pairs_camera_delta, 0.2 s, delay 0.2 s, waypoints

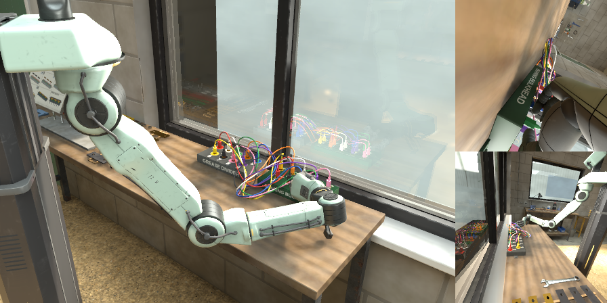R 287 113 1343, 50 -16 85, -86 -21 46, 17, tips 22 31 129, 23 81 131, 8 52 88, -14 48 79. Base. Camera 742, 0 -90 -44

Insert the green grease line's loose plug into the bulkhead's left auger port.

position x=-12 y=+4 z=-21 rotation rx=+0.4 ry=+0.0 rz=+0.3 grip=-1 thumb thumb_x=+0 thumb_y=+1 thumb_z=+0 index index_x=+0 index_y=-1 index_z=+0 middle middle_x=+0 middle_y=+0 middle_z=+0 ring ring_x=+0 ring_y=+0 ring_z=+0 | base forward=+0 left=+0 turn_left=+0.0
